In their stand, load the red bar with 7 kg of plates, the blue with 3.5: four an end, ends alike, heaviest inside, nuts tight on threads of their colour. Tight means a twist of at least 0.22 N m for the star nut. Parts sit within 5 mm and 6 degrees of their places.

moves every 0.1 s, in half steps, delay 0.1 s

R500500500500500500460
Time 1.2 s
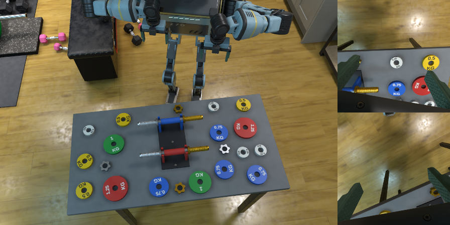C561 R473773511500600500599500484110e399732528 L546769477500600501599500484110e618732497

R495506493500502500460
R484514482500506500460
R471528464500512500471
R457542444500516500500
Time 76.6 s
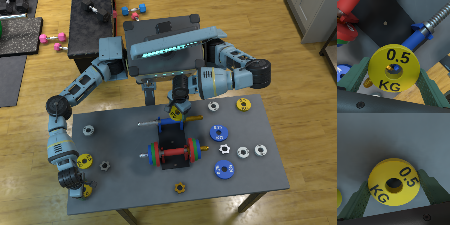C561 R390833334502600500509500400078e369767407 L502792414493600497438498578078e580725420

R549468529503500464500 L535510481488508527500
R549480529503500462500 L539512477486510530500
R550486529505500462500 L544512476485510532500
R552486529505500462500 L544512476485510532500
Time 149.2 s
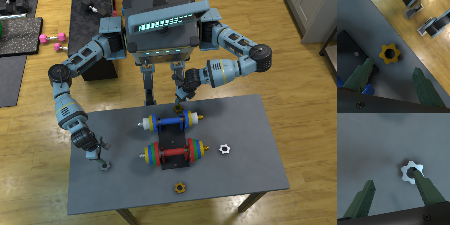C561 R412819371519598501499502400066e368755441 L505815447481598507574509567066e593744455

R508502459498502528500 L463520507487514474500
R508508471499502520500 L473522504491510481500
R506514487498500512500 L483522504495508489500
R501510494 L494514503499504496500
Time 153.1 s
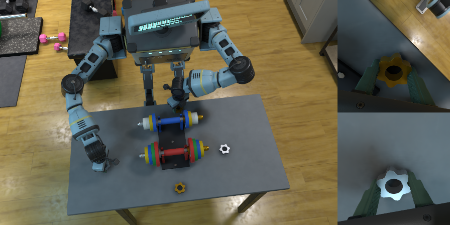C561 R411836363500600500490500400045e382761432 L502835445500600500579500561045e572749443

R517464523501498478500 L502430498509488521500
R522472529502498472500e458492527 L503428496512486528500
R526482534502498470500e458500527 L505438497512484530500
R526488534500496468500e458506527 L507446495512484530500
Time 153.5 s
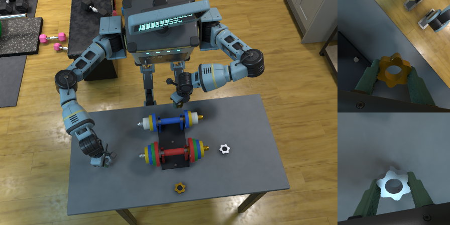C561 R415829369520598500492502400045e372759437 L503819445480598507572510569045e588745451

R526492534500496468500 L511452493514484530500
R526490532500498468500 L515456492514484530500
R526488532500498468500 L518460488512484530500
R526490534500496468500 L522466487512484530500e552522548
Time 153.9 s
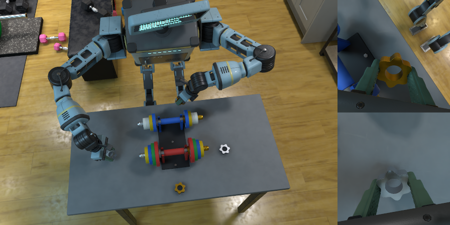C561 R421827376543590501495503400045e364762443 L506809443457589512559518579045e602751461

R524490534500496468500 L526470485514484530500
R524490534500496468500 L531474482514484530500
R524490534502496468500 L533480480512484528500
R524488534502498468500 L537482479512484530500
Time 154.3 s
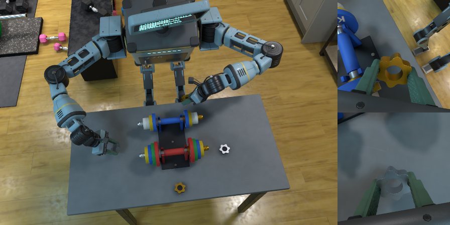C561 R426825384563577503500504400045e358767449 L512803439437576514545521587045e612757472

R524488534500498468500 L541486477512484530500
R524488534500496468500 L544490476512484530500
R524488534500496468500 L546494474512484530500
R524486534501496466500 L546498474514484530500
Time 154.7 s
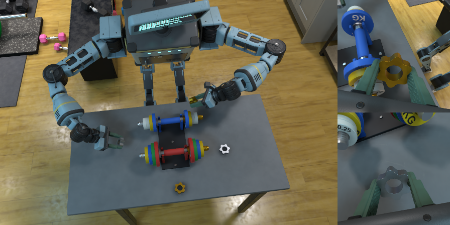C561 R431822390578562505503504400045e354771454 L520801434421560512530521593045e618763481

R521486535500496468500 L544500476514484530500
R519486535500498468500 L541504477512484530500
R522486533500498468500 L539508477512484530500
R522488533500496468500e494518513 L535512479512484530500
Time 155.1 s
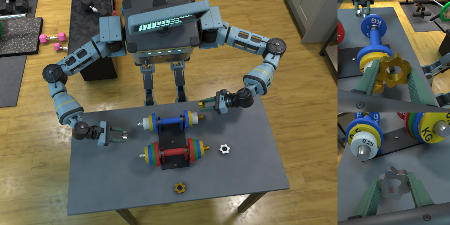C561 R436819399592538507506503400045e350777460 L531801428407536506512516598045e622772490

R522488533500496468500e497516510 L533518480512484528500
R521488535500496468500 L529526482512484530500
R523486536500496468500 L522532485514484530500
R526488534502496468500 L512542487512484530500
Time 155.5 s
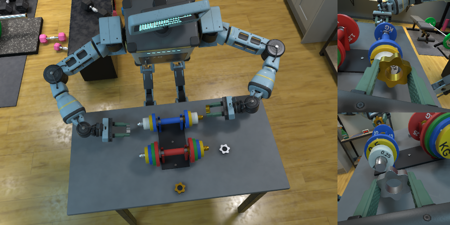C561 R441817405598518509509501400045e350780462 L537806424402517497499509600045e623776493

R530492530502498472500 L501548490510486528500e492534497
R529500522500498482500 L487538492508490517500
R527504512499498492500 L478524495505496509500
R516504504 L482512498
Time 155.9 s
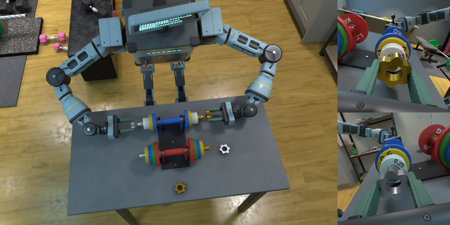C561 R447816411599501511511500401045e351786463 L536815422401501489489500599045e621783493

R506502503500500498500
R500500502
hold
hold
hold
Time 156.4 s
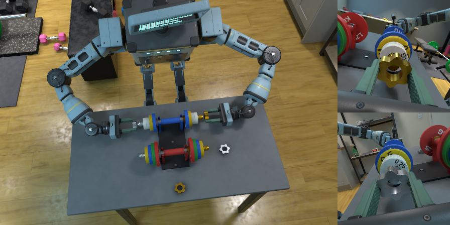C561 R448816411599500511511500401045e351787462 L535816421401500489489500599045e620785491

R506498501 L492500499
R514498500 L484502498
R516498500 L482502498
R514498502504500501500 L484500498496500499500
R506500501522500503500 L490498499472500496500
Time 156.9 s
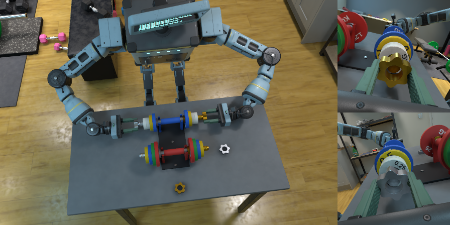C561 R451816411599500511511500401045e352788461 L532816421401500489489500599045e619786490

R506500501546500506500 L494498499446500495500
R506500499576500508500e504484488 L494498499418500491500e499512504
R506500499595500511500 L494498499401502488500
R506500499591500511500 L494498499405502489500
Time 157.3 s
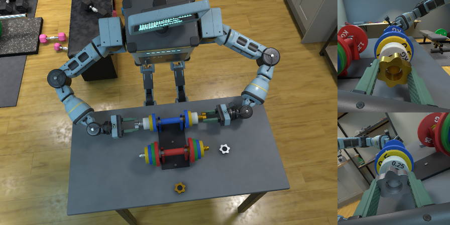C561 R451816411599500511511534406045e352786460 L532816421401500488489537592045e619788491

R504500499578500509500 L496498499418502491500
R498500500557500508500 L502498500439502492500
R492500499540500505500 L508498501458502494500e497518510
R490500499520500503500 L508500501478502497500e497514508
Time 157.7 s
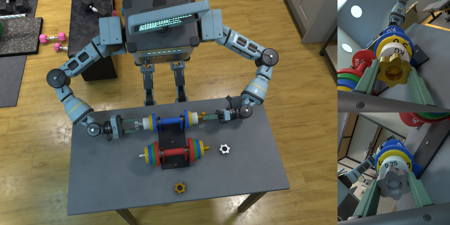C561 R451816411599499511507580440045e352783459 L532816421401500488493583555045e619792493

Le499504504
R490500499502500500500 L510500501
hold
R490500499498500502516 L510500501504502499516
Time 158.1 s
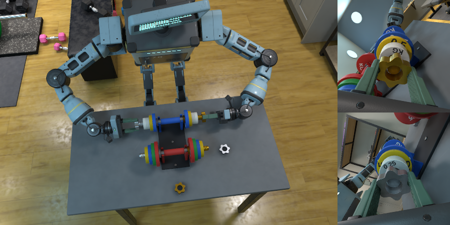C561 R451816411599499511506585447045e352783459 L532816421401500488494588547045e618794494

R492500499486500500500 L508500501524502501500e499504504
R496500499470500496500 L506500503548502505500
R502502502450498493500 L498502502576500508500
R502502502432498493500e500508502 L498500500597498511500
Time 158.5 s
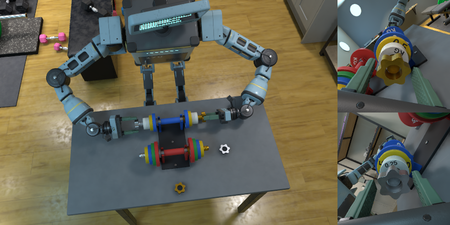C561 R450816411599500511508575434061e352783459 L532816421401500489493573568061e618794495

R502502500422500491500 L498500502607498513500
R502500500420500491500 L500500502609500513500e504478488
R500500500423500489500 L500500500609500513500
R500500500423500489500 L500500498610498511500
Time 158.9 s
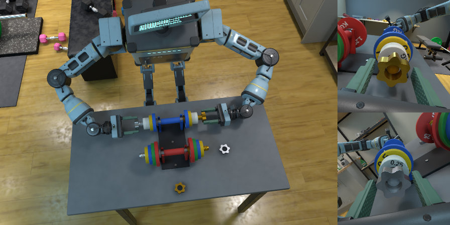C561 R450816411599500511511526404061e352786460 L532816421401500489489500599061e619790493

R500500500422500491500e499510506 L500502500610498511500
R500500500422500491500 L500500500609498513500
R500500500420500491500 L502500500609498513500e503478492
R500500500420500491500 L500500500609498513500
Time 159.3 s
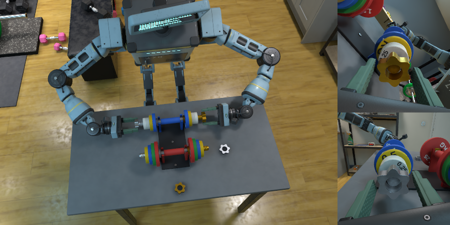C561 R450816411599500511510459409061e352790462 L532816421401500489493419558061e620785490

R500498500423500489500e501510504 L500498500608498511500
R500500500427500490500 L500500500608500511500
R500500500442500494500 L500500500605498512500e500480488
R500502500460500497460e503520508 L500500500595498511460
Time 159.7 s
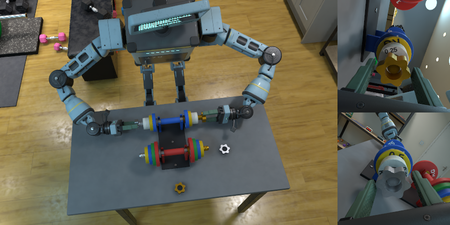C561 R450816411599500511506418443061e352792464 L532816421401500489502402480061e620781488

R500500500476500497460 L500498500562500506460
R500500500492500499460e503516506 L500500500520500503460
R502500500526500504490e502508502 L500502500474500496490
R502500500564500507490 L498502500438500494490
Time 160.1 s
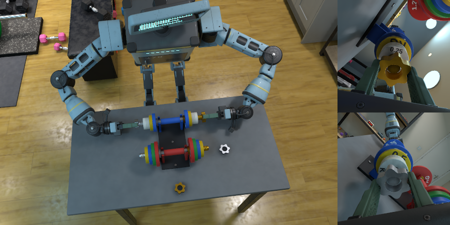C561 R450816411599500511506417445045e352795465 L532816421401500489504407463045e620780487

R502500500589500510490 L498502500413502490490
R502500500603500512500 L498500500397502488500
R502500500607500513500e498478488 L498500500391502487500e499516508
R502500500609500513500 L498500500391502487500
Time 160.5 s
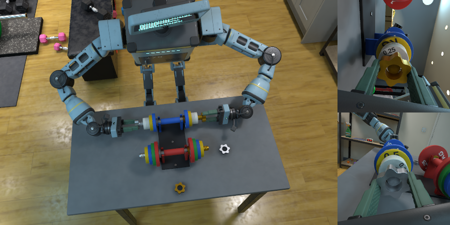C561 R450816411599500511511477403045e352792463 L532816421401500488496406535045e620784490

R502500500609500513500 L498500500391504485500
R502500500609500513500 L498500500391504485500e497514504
R502500498609500513500 L498500500391502485500
R502500498609500513500e502476486 L498500500391502487500
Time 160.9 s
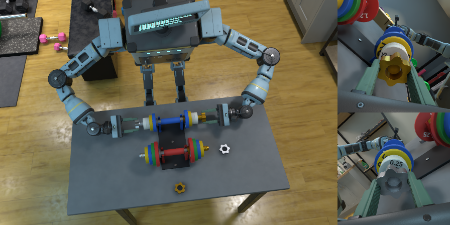C561 R451816411599500511510548413045e352789462 L532816421401500488490454588045e619787491

R502500498609500513500 L498500500391502487500
R502500498609500513500 L498500500391502487500
R502500498609500513500 L498500502391504485500e497516506
R502500498609500513500 L498500502393504485500
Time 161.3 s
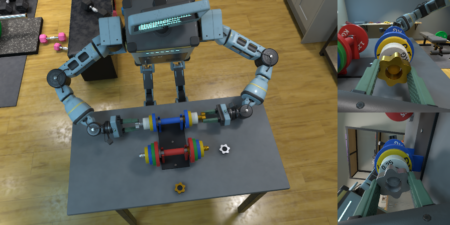C561 R451816411599499511502599487045e352784459 L532816421401500488489544589045e619793494

R502500498601500514500e504478486 L498500502399504486500
R500500498585500512500 L498500502415504488500
R500502498552500507500 L498500502449504491500e493520505
hold
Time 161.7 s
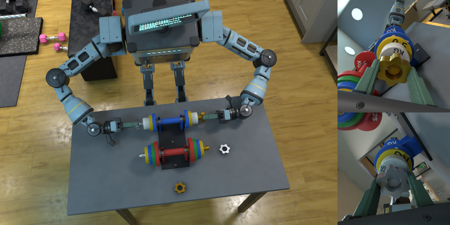C561 R451816411599499511496590544045e353781458 L532816421401499487493587549045e618796495

hold
hold
R500502498476498499516 L498502502524502501516
R500502498448498495500 L498502502550502505500
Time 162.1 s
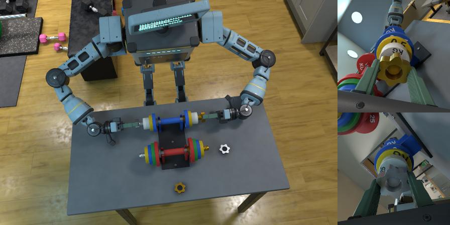C561 R451816411599499511496589545046e353780458 L532816421401499488493587548045e617798496

R502500500420500491500 L498500500578502507500
R500500502401500488500e497512510 L500500500600500510500e506474487
R500500502393500487500 L502500500608498511500
R500500500391500487500 L502500498609498513500
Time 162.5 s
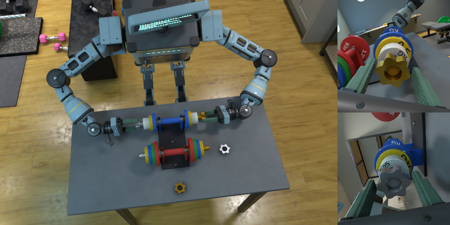C561 R451816411599500511502599483061e352783459 L531816421401500489490541591061e618795494

R500500500391500487500 L500500500609498513500
R500500500391500487500e499514508 L500500500609498513500e504476488
R500500500393500487500 L500500500609498513500
R500500498391500487500 L500500500609498513500
